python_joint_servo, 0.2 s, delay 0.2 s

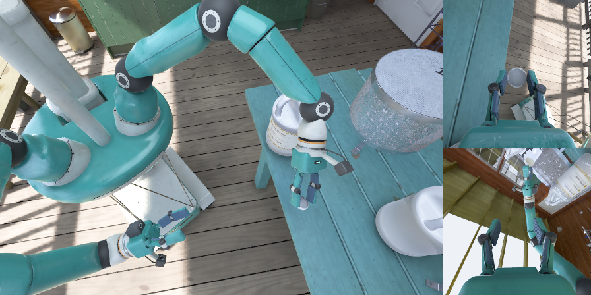R joints 2 62 119 111 90 132, 491 49 206, 39 87 31, -64 49 -59, 64. L joints 24 39 78 34 44 111, 642 323 184, 50 -49 -72, -40 -86 31, 39. Torso joints 534. Camera 640 82 741, -40 28 -87, 65 76 -5
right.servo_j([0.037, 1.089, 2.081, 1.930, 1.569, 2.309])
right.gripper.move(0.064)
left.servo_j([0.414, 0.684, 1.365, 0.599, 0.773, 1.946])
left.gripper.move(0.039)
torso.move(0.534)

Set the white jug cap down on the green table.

right.servo_j([0.036, 1.089, 2.081, 1.929, 1.570, 2.309])
left.servo_j([0.372, 0.865, 1.199, 0.153, 0.535, 2.416])
left.gripper.move(0.030)
